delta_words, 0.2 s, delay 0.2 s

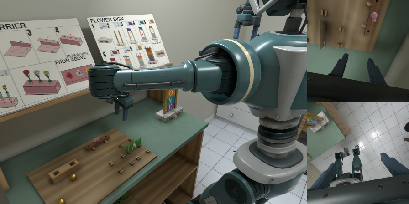R 447 174 981, 0 100 0, 89 0 45, 110. L -152 492 793, -13 98 12, -72 -18 67, 48. Base. Camera 639, 0 47 88, 100 -1 0

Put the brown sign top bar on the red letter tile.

R right 0 L left 72 down 41 near 59 tipaway 2 tipleft 2
